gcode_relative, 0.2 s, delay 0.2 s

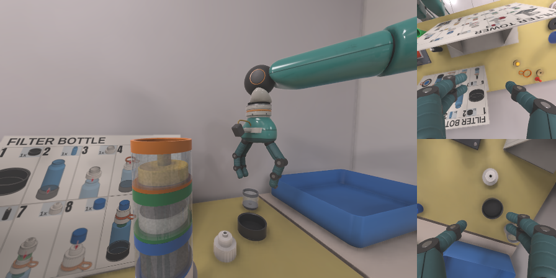R 523 -178 164, 0 1 -100, 87 50 0, 69, tips 0 -44 145, 12 42 147, -12 43 147. L 405 443 339, 0 -1 -100, 14 99 -1, 67, tips 0 43 145, 12 -42 146, -12 -42 147. Base. Camera 197 -11 281, 99 -13 -7, -13 -99 0

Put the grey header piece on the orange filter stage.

T1 G91 G1 X0.0 Y0.0 Z0.0 A0.0 B0.0 C0.0 S68.8
T2 G91 G1 X0.0 Y0.0 Z0.0 A0.0 B0.0 C0.0 S67.9
M100 (base) 2.3 7.7 2.4
